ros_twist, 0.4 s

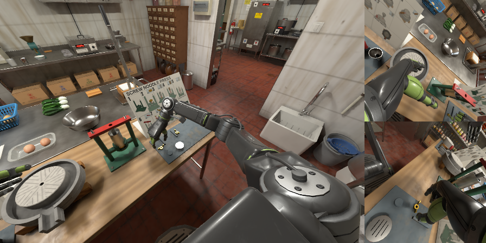R 513 -161 60, 1 0 -100, -24 97 0, 37, tips 15 11 124, 15 82 126, 6 43 74, -10 40 66, -21 39 59. L 471 258 269, 44 -77 -46, -57 -64 51, 96, tips 15 12 123, 21 -106 124, 4 -106 125, -13 -107 122, -28 -104 102. Base. Camera 94 -43 605, 62 -39 -68, -53 -85 0

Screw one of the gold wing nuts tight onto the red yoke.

right_twist: {linear: {x: 0.006, y: -0.005, z: -0.006}, angular: {x: 0.00, y: 0.01, z: 0.02}}
right_gripper: {position: 0.037}
right_thumb: {thumb_x: 0.000, thumb_y: 0.000, thumb_z: 0.000}
right_index: {index_x: 0.000, index_y: 0.000, index_z: 0.000}
right_middle: {middle_x: 0.000, middle_y: 0.000, middle_z: 0.000}
right_ring: {ring_x: 0.000, ring_y: 0.000, ring_z: 0.000}
right_little: {little_x: 0.000, little_y: 0.000, little_z: 0.000}
left_twist: {linear: {x: 0.000, y: 0.000, z: 0.000}, angular: {x: 0.00, y: 0.00, z: 0.00}}
left_gripper: {position: 0.096}
left_thumb: {thumb_x: 0.000, thumb_y: 0.000, thumb_z: 0.000}
left_index: {index_x: 0.000, index_y: 0.000, index_z: 0.000}
left_middle: {middle_x: 0.000, middle_y: 0.000, middle_z: 0.000}
left_ring: {ring_x: 0.000, ring_y: 0.000, ring_z: 0.000}
left_little: {little_x: 0.000, little_y: 0.000, little_z: 0.000}
cmd_vel: {linear: {x: 0.000, y: 0.000}, angular: {z: 0.000}}
